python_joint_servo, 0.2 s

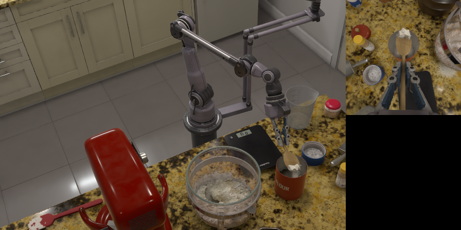R joints -34 -12 102 -21 64 -136, 389 172 1086, 54 -2 -84, -8 -100 -3, 9. Camera 1372 -409 2345, -70 14 -70, 29 95 -9
arm.servo_j([-0.597, -0.217, 1.778, -0.363, 1.118, -2.372])
arm.gripper.move(0.009)

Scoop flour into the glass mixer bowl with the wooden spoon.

arm.servo_j([-0.595, -0.214, 1.776, -0.360, 1.121, -2.375])
arm.gripper.move(0.000)
